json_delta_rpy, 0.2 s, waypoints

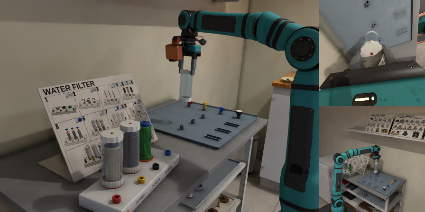R 618 -206 261, 0 0 -100, -99 15 0, 58. Camera 10 891 461, 54 -79 -28, -82 -57 4

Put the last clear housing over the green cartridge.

{"arm": {"position": {"x": -15.9, "y": 72.5, "z": 11.9}, "rotation": {"roll": 0.5, "pitch": 0.0, "yaw": 24.0}, "grip": 0.47}}
